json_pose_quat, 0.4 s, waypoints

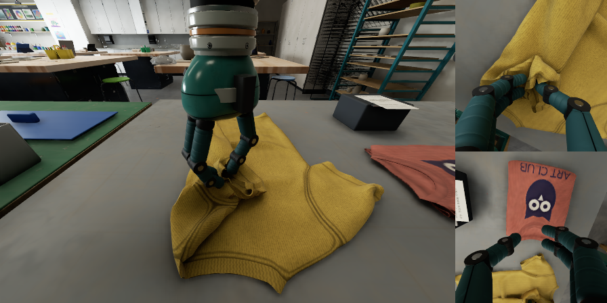R 418 -380 149, -9 -2 -100, -98 -16 9, 30, tips 0 -24 146, 12 24 147, -12 23 146. L 364 5 44, 0 0 -100, 57 -82 0, 13, tips 0 15 146, 12 -15 147, -12 -17 146. Base. Head 0 35. Camera 192 0 197, 82 0 -57, 0 -100 0
{"right": {"position": [0.418, -0.380, 0.149], "rotation": [0.034, 0.762, -0.647, -0.028], "gripper": 0.030, "thumb": [0.000, -0.024, 0.146], "index": [0.012, 0.024, 0.147], "middle": [-0.012, 0.023, 0.146]}, "left": {"position": [0.364, 0.005, 0.044], "rotation": [0.002, -0.955, -0.296, 0.000], "gripper": 0.013, "thumb": [0.000, 0.015, 0.146], "index": [0.012, -0.015, 0.147], "middle": [-0.012, -0.017, 0.146]}, "base": [0.000, 0.000, 0.000], "head": [0.001, 0.611]}

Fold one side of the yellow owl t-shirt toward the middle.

{"right": {"position": [0.418, -0.380, 0.148], "index": [0.012, 0.025, 0.146]}, "left": {"gripper": 0.000, "thumb": [0.000, 0.007, 0.146], "index": [0.012, -0.007, 0.147], "middle": [-0.012, -0.010, 0.146]}, "head": [0.010, 0.616]}
